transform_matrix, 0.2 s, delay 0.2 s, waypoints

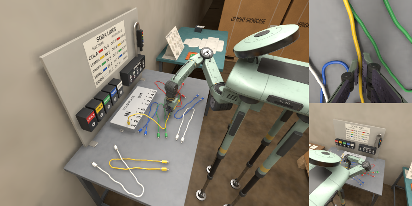R 531 88 31, 0 -4 -100, 100 -2 0, 5. Base. Camera 142 889 915, 41 -62 -66, -84 -54 -1
matrix: 0.017 1.000 -0.002 0.531 0.999 -0.017 -0.043 0.088 -0.043 -0.001 -0.999 0.031; gripper: 0.005
base: 0.000 0.000 0.000

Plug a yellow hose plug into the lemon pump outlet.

matrix: 0.009 1.000 -0.001 0.525 0.999 -0.009 -0.036 0.117 -0.037 -0.001 -0.999 0.045; gripper: 0.000
base: -0.001 0.000 0.000
